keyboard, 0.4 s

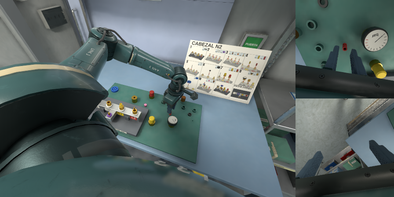R 386 233 -14, 0 100 0, -68 0 73, 110. L 122 507 417, -1 100 0, -63 -1 -77, 27. Base. Head 47 46. Camera 563, 0 72 70, 100 0 0

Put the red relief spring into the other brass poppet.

L> f19
